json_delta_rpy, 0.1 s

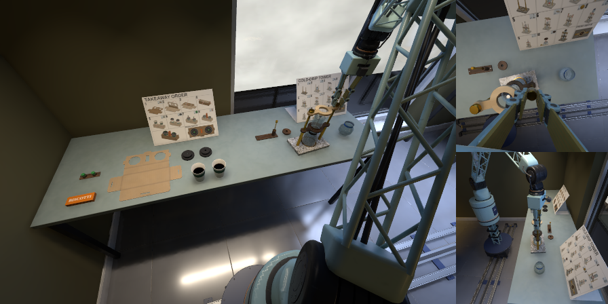R 737 -587 298, 0 1 -100, -28 -96 0, 26. Base. Camera 56 191 847, 64 -16 -75, -24 -97 0

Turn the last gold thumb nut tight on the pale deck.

{"arm": {"rotation": {"roll": 0.4, "pitch": -0.2, "yaw": -1.2}, "grip": 0.24}}
